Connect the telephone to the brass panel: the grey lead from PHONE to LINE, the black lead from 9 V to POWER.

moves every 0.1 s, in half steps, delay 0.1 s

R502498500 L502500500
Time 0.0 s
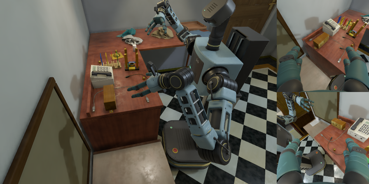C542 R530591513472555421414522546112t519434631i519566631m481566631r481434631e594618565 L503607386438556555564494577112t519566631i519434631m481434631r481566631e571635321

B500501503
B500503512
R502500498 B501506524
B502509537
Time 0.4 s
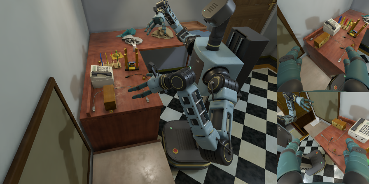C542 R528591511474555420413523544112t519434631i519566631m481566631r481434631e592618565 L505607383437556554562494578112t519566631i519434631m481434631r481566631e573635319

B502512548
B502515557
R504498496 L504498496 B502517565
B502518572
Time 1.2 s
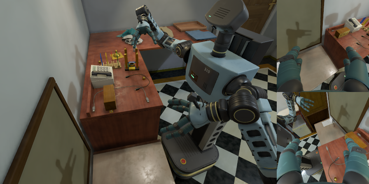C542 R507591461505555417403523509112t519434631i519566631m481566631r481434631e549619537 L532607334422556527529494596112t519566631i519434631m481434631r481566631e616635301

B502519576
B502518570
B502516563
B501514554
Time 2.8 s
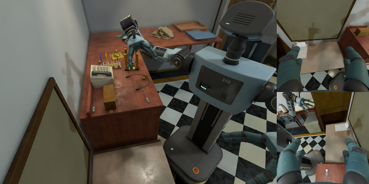C542 R505590411533554422406522476104t519440632i519560632m481560632r481439632e517619494 L572607300417556499495494600112t519566631i519434631m481434631r481566631e666635298

R441470448459520517500t500510499i500490499m500490499r500510499
R424460436447526520500t500511500i500490500m500490500r500510500
R412450429437530522500t500511500i500489500m500489500r500511500
R404440431431534520500t500510500i500489500m500489500r500511500
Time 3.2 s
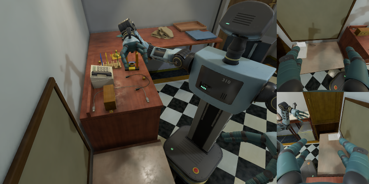C542 R495585402520538410402509482077t519454631i519548631m481548631r481452631e517620493 L572607300417556499495494600112t519566631i519434631m481434631r481566631e666635298

R400434437427534518500t500504500i500496500m500496500r500504500e498516494
R396430445426536512500t500504500i500496500m500496500r500504500
R393432449428534504500t500503500i500496500m500496500r500504500
R391442449432530486500t500513498i500481497m500481497r500519497
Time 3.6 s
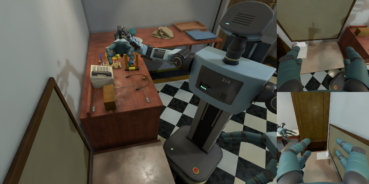C542 R479574391502501400400497498063t519461631i519541631m481541631r481459631e517622492 L572607300417556499495494600112t519566631i519434631m481434631r481566631e666635298

R388458447441524470500t500504499i500494499m500494499r500506499
R390484441455516449500t500498500i500502500m500502500r500498500
R396508435470506433500
R412532431486498420500
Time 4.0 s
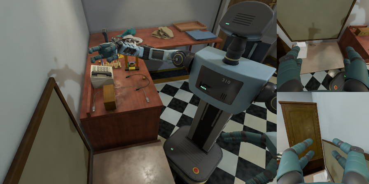C542 R461567382488472405402517508052t519465631i519534631m481534631r481466631e512619488 L572607300417556499495494600112t519566631i519434631m481434631r481566631e666635298

R426548430499492412500t500498500i500502500m500502500r500498500
R442560434511490408500
R452566441517490406500
R459572451521492405500
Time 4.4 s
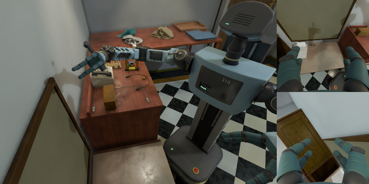C542 R449575371480479404420560503059t519463631i519537631m481537631r481463631e505616479 L572607300417556499495494600112t519566631i519434631m481434631r481566631e666635298

R463574459523496405500
R469578467523502405500
R473578473525506405500
R477578481525512407500
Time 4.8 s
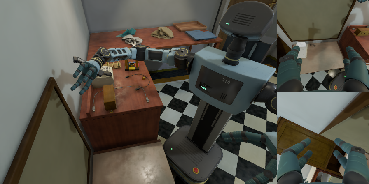C542 R443588363478503402461592511059t519462631i519537631m481537631r481463631e502611473 L572607300417556499495494600112t519566631i519434631m481434631r481566631e666635298

R478576487527516409500
R482576495527522409500
R484576502527526411500
R488574510527532411500
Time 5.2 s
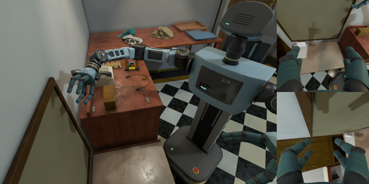C542 R439601361478528407512596526059t519462631i519537631m481537631r481463631e500608468 L572607300417556499495494600112t519566631i519434631m481434631r481566631e666635298

R490572516527536413500
R491570522526542417500
R493568526526546419500
R495566532526550423500
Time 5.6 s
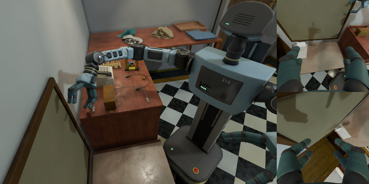C542 R437614364480552417560573531059t519462631i519537631m481537631r481463631e498605464 L572607300417556499495494600112t519566631i519434631m481434631r481566631e666635298

R497562538526554425500
R499560542528558427500
R499556546528560431500
R501554550530564435500
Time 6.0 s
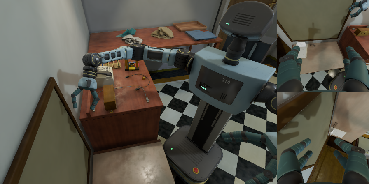C542 R436625370484571432592537517059t519462631i519537631m481537631r481463631e498603461 L572607300417556499495494600112t519566631i519434631m481434631r481566631e666635298

R500552554530568439500
R500548556530572443500
R500546560532574447500e497484476
R500544564531576451500
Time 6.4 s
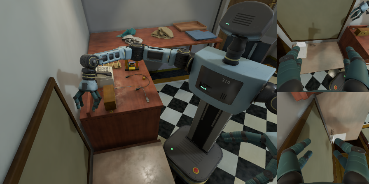C542 R436634379489586450598503483059t519462631i519537631m481537631r481463631e497601458 L572607300417556499495494600112t519566631i519434631m481434631r481566631e666635298

R502542566531578455500
R502542568531582461500
R500542570533584465500
R498542574533586469500
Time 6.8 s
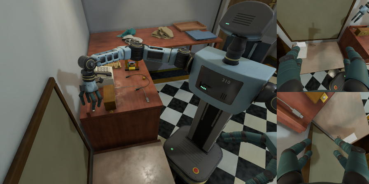C542 R435641390494595470580487442059t519462631i519537631m481537631r481463631e497600456 L572607300417556499495494600112t519566631i519434631m481434631r481566631e666635298

R494542576533588473500
R492548578531586479500
R488552576528584485500
R488556570522574491500
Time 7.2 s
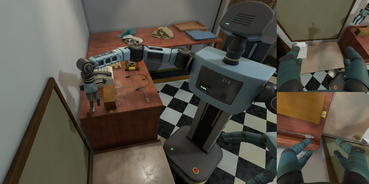C542 R434649402499599489541491409059t519462631i519537631m481537631r481463631e496600454 L572607300417556499495494600112t519566631i519434631m481434631r481566631e666635298

R488554558518560495500
R491544542512540498500
R493530524508524500500
R498518512
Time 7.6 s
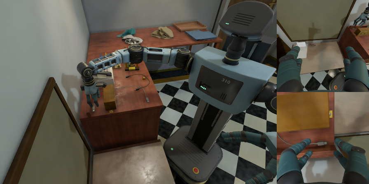C542 R432658411500600499510499401059t519462631i519537631m481537631r481463631e496602454 L572607300417556499495494600112t519566631i519434631m481434631r481566631e666635298

hold
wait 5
R504496500
hold
R504496502
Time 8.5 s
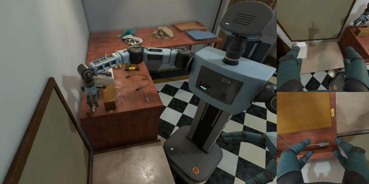C542 R431659412500600501507500400059t519462631i519537631m481537631r481463631e496603453 L572607300417556499495494600112t519566631i519434631m481434631r481566631e666635298

R504498502
hold
hold
hold
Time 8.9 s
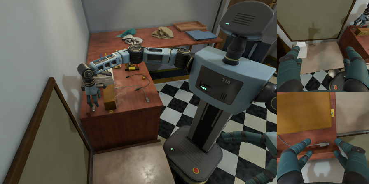C542 R432659412500600500507500400059t519462631i519537631m481537631r481463631e496603454 L572607300417556499495494600112t519566631i519434631m481434631r481566631e666635298

R502508500
R504522498
R506546498498502500500
R506566496
R506572498
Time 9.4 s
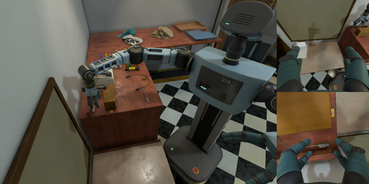C542 R432662412500600500507500400059t519462631i519537631m481537631r481463631e496604454 L572607300417556499495494600112t519566631i519434631m481434631r481566631e666635298

R504566500t500506500i500494500m500494500r500506500
R502548500t500512500i500488500m500488500r500512500
R502530500t500512500i500488500m500488500r500512500
Rt500502500i500496500m500496500r500504500
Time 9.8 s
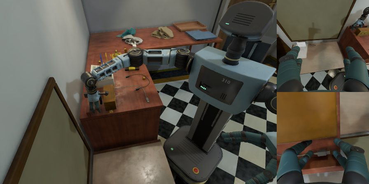C542 R432673412500600500506500400049t519468631i519533631m481533631r481467631e496608453 L572607300417556499495494600112t519566631i519434631m481434631r481566631e666635298

Rt500506499i500490498m500490498r500510498
Rt500502500i500497500m500497500r500503500
Rt500506499i500492498m500491498r500509498
Rt500509498i500487497m500487497r500513497
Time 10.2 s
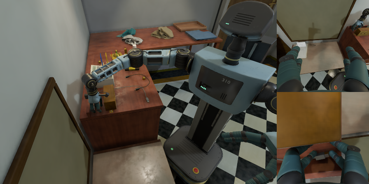C542 R432675411500600500506500400032t519475630i519523630m481524630r481477630e496609453 L572607300417556499495494600112t519566631i519434631m481434631r481566631e666635298

Rt500500501i500501501m500501501r500499501
Rt500497501
Rr500492502
hold
